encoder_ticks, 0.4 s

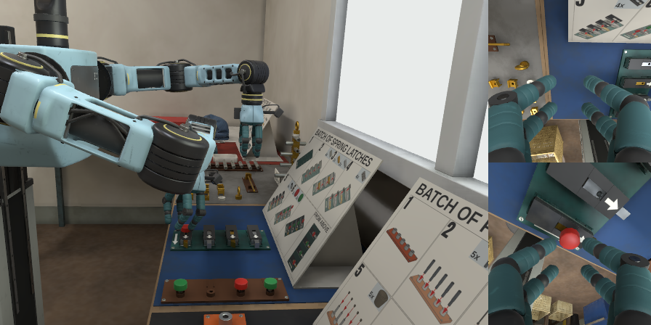R joints 70 18 -88 106 -98 99 -36, 322 -22 60, -20 -14 -97, 57 -82 0, 28, tips 18 -22 131, 19 22 131, -19 22 131, -19 -22 131. L joints 93 45 -87 94 -88 95 -40, 507 197 189, 0 -1 -100, 0 -100 1, 30, tips 19 23 131, 19 -23 131, -19 -23 131, -19 23 131. Torso joints 664. Base. Camera 371 -888 419, 11 97 -24, 99 -10 4
2846,2255,1044,3259,928,3178,1641,28,18,-22,131,19,22,131,-19,22,131,-19,-22,131,3105,2557,1062,3117,1051,3127,1588,30,19,23,131,19,-23,131,-19,-23,131,-19,23,131,664,0,0,2048

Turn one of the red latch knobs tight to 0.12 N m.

2958,2215,929,3302,873,3157,1031,28,18,-22,131,19,21,131,-19,22,130,-19,-22,130,3106,2557,1063,3117,1052,3128,1588,30,19,24,131,19,-23,131,-19,-24,131,-19,23,131,663,0,0,2048
